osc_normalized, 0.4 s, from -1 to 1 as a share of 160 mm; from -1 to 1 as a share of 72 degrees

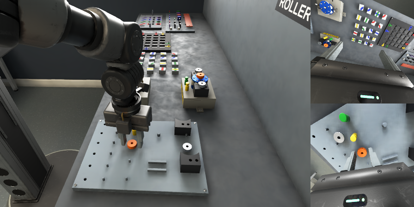R 514 -270 21, 0 0 -100, 97 -24 0, 38. L 590 229 332, 0 0 -100, 0 100 0, 110. Base. Camera 573 -645 449, 2 79 -62, 100 -3 -2

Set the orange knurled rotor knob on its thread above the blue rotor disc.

[0.005, 0.000, -0.017, 0.000, 0.000, 0.000, 1.00, 0.000, 0.000, 0.000, 0.000, 0.000, 0.000, -1.00, 0.000, 0.000, 0.000]
